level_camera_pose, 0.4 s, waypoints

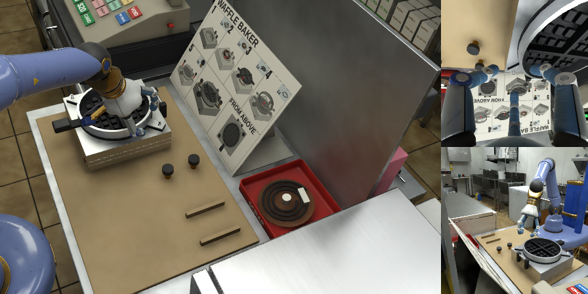R -127 786 784, 28 90 34, -18 -30 94, 61, tips 0 -39 147, 34 19 147, -34 19 146. Base. Camera 938, 6 74 67, 100 -8 0
R468697446528590534482470594061t500500500i500500500m500500500 B500500500

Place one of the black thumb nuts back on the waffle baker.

R484707431510599513448494585063 B500499500
